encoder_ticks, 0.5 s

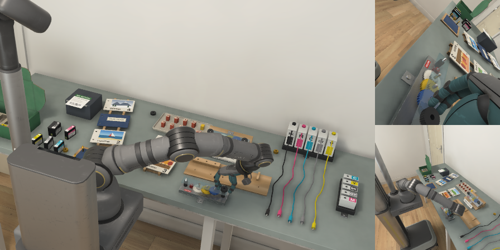R joints 74 61 32 64 0 85 -129, 352 -331 55, -1 0 -100, 21 98 0, 29, tips 13 18 104, 20 60 106, 5 61 105. Torso joints 535. Base. Camera -894 -551 1166, 79 24 -56, 33 -94 7
2896,2740,2408,2778,2049,3012,578,29,13,18,104,20,60,106,5,61,105,535,0,0,2048

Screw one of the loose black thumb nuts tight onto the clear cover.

2902,2734,2408,2792,2058,2997,589,15,13,25,104,20,54,105,5,52,105,535,0,0,2048
